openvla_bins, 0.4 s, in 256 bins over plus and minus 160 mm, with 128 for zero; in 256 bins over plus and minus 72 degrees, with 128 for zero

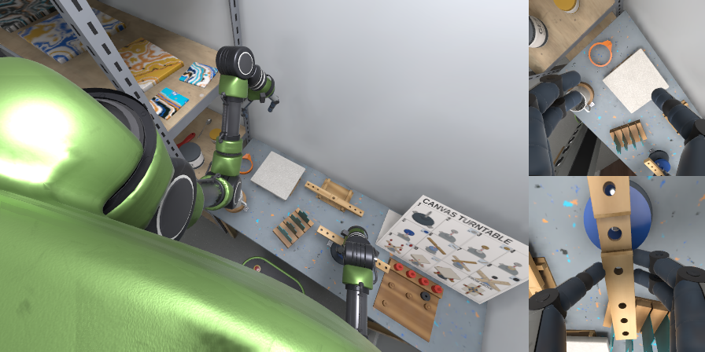R 312 260 835, 4 40 92, -53 78 -32, 24, tips 0 -19 144, 12 22 147, -12 22 146. L -23 -233 761, -9 28 95, 97 -18 14, 74, tips 0 46 145, 12 -45 147, -12 -45 147. Base. Camera 979, 0 -46 -89

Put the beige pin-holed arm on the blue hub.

128 128 129 127 128 129 19 128 127 129 128 127 127 128 128 128 128 128 128 128 128 128 149 128 128 128 128 128 128 128 128 128 128 128 128
